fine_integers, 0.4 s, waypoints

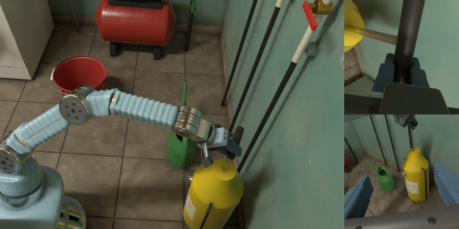R 364 -152 731, 67 71 -19, 73 -68 1, 94. L 794 187 664, 74 2 -67, 65 -25 72, 25. Camera 554 -330 1509, 4 61 -79, 100 3 7
36392,-15246,73107,-19234,-8412,-15954,9400,79358,18708,66376,19631,15366,8922,2494

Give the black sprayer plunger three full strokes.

36460,-15247,73086,-19237,-8415,-15958,9400,79513,18786,55893,19715,15344,8896,0
